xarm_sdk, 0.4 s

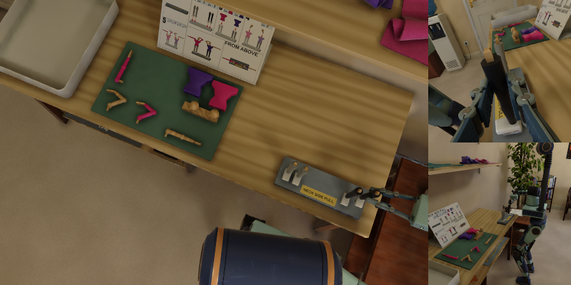R 326 -158 180, -2 97 -23, 100 2 0, 22. Base. Camera -49 236 1481, 25 11 -96, 40 -92 0
arm.set_servo_cartesian([325.9, -158.2, 179.7, 179.9, -76.6, 91.2])
arm.set_gripper_position(136)
base.move(0.0, 0.0, 0.0)

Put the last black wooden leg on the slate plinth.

arm.set_servo_cartesian([326.4, -162.3, 146.1, 184.4, -74.7, 85.9])
arm.set_gripper_position(0)
base.move(0.0, 0.2, 0.0)
